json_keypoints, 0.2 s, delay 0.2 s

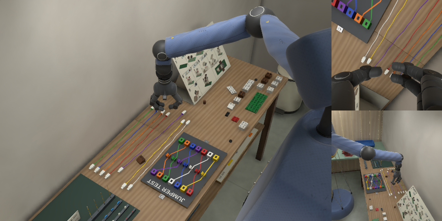R 871 -365 119, -1 -5 -100, 79 61 -4, 19, tips 0 -22 159, 15 20 160, -15 20 160. Base. Camera -80 654 1445, 49 -52 -69, -73 -68 -1
{"arm": {"points": [871.8, -358.9, 238.8, 855.2, -376.7, 119.6, 886.3, -352.4, 118.2], "thumb": [0.0, -22.0, 158.6], "index": [15.2, 19.9, 160.1], "middle": [-15.2, 19.9, 160.1]}, "base": [0.0, 0.0, 0.000]}

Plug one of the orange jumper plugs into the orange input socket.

{"arm": {"points": [938.8, -381.2, 176.0, 922.7, -399.5, 56.8, 957.5, -380.8, 55.8], "thumb": [0.0, -22.0, 159.3], "index": [15.2, 19.8, 159.5], "middle": [-15.2, 19.8, 159.5]}, "base": [0.0, 0.2, 0.000]}
